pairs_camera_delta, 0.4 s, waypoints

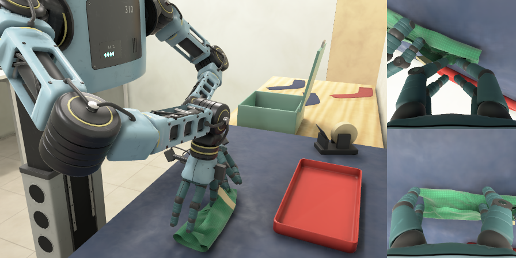R 3 183 787, -13 95 27, 41 -19 89, 112, tips 19 -64 131, 19 64 131, -19 64 131, -19 -65 131. L 94 137 892, 46 83 -31, 37 14 92, 12, tips 19 15 131, 19 -13 130, -19 -13 130, -19 12 130. Base. Camera 485, 1 -94 -35

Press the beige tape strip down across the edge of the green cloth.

R: position x=-1 y=+6 z=+1 rotation rx=+2.8 ry=+0.2 rz=-0.5 thumb thumb_x=+0 thumb_y=+1 thumb_z=+0 index index_x=+0 index_y=+0 index_z=+0 middle middle_x=+0 middle_y=+0 middle_z=+0 ring ring_x=+0 ring_y=+0 ring_z=+0 | L: position x=+2 y=+0 z=+4 grip=+7 thumb thumb_x=+0 thumb_y=+2 thumb_z=+0 index index_x=+0 index_y=-4 index_z=+1 middle middle_x=+0 middle_y=-4 middle_z=+1 ring ring_x=+0 ring_y=+4 ring_z=+0 | base forward=+0 left=+0 turn_left=+0.0
